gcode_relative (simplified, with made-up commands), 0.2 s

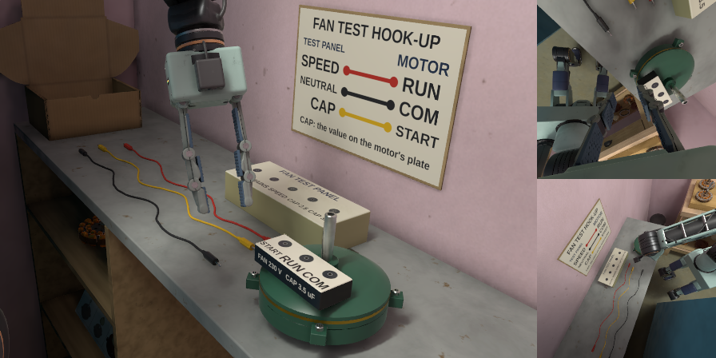R 390 -130 154, -32 -27 -91, 47 -88 10, 44. Base. Camera -208 -305 429, 91 18 -38, 21 -98 5

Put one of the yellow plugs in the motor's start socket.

G91 G1 X38.6 Y9.8 Z-14.9 A-1.7 B3.8 C4.1 S43.6
